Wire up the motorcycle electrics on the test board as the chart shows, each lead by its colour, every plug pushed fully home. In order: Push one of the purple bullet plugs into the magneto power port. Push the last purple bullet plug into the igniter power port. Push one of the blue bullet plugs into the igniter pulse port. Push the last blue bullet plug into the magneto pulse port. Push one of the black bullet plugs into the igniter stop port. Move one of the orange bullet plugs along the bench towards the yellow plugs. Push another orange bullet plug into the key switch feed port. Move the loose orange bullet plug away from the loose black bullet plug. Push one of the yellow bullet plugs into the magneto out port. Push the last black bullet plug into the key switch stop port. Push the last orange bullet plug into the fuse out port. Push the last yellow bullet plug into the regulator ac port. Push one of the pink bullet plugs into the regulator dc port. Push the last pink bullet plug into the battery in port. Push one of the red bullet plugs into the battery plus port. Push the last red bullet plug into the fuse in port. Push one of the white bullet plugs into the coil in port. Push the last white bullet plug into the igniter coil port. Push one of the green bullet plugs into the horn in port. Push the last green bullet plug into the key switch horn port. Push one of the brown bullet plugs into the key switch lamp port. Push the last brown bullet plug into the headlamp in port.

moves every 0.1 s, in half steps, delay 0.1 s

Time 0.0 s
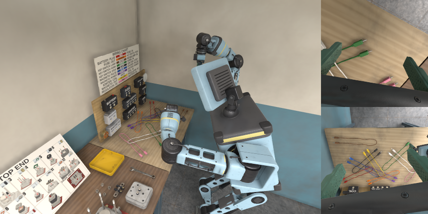C531 R570589521500600500484500401110e636573536 L526685465501600500484500401110e521641388

hold
L501486493
L501464482
L500440466e496462470
L501420451e499432456
L503414438e501426445
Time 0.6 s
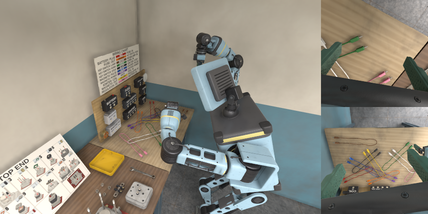C531 R570589521500600500484500401110e636573536 L526676459500600500484500401110e520636384

L506418426e506426429
Re500500500 L506436412e509448418
L504448402e514450407
L506468395e519466397
L506480393e521484394
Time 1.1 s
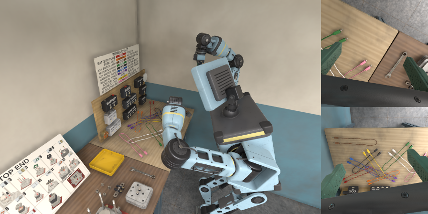C531 R570589521500600500484500401110e636573536 L527658436500600501484501401110e522619363

L506492390
L504498388
L506502387
L506500387
L506500387
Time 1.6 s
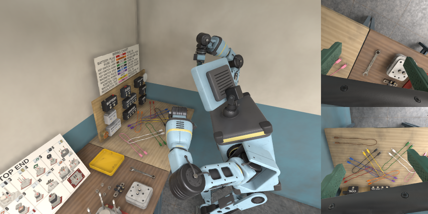C531 R570589521500600500484500401110e636573536 L529656406500600501484501401110e529620334

L507502388
L506502390e569522408
L504504388e579522412
L506508390497498500500
L507512397
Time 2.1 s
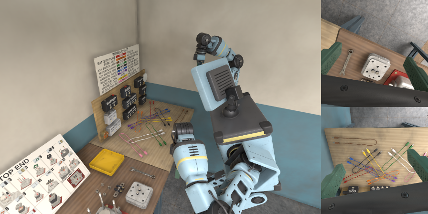C531 R570589521500600500484500401110e636573536 L530657375500600501484501401110e547627307

L504514417
L503514441
L501510467
L500504489
L499500499500500500500
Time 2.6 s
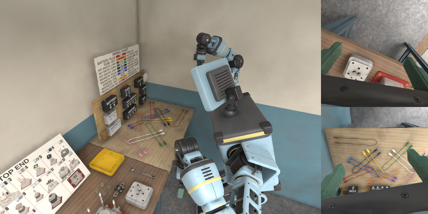C531 R570589521500600500484500401110e636573536 L531660359500600500485500401110e563634295

hold
hold
B505502499
B516507495
B531513491
B543518487
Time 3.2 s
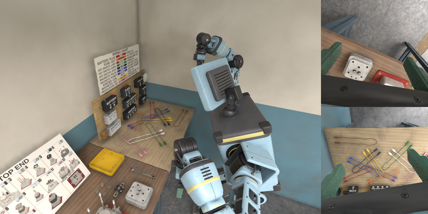C531 R570589521499600500484500401110e633573535 L528659359499600500484500401110e559634294

B548520486
B546519487
B536515489
B522509493
hold
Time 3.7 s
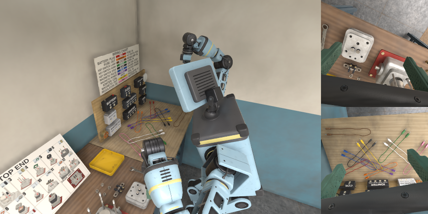C531 R547589517500600500479500402110e614573529 L498660357500600500479500402110e529634292

hold
B500500500
E511489
E532469
E552450
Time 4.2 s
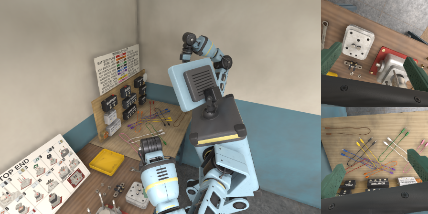C531 R547589517499600500479500402110e612573529 L497660358500600500479500402110e526634292

E554447
E538463
hold
hold
hold
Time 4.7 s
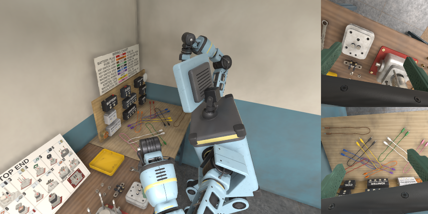C531 R546589517499600500479500402110e612573529 L497660358500600500479500402110e525634292

hold
hold
hold
hold
hold
R498502501497504502500
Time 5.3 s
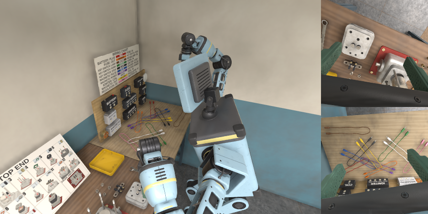C531 R546589517500600500479500402110e612573529 L497660358500600500479500402110e525634292

R497502502493508505500
R496502505493510507500
R495504506491512508500
R493504505487516509500
R492504506482520512500
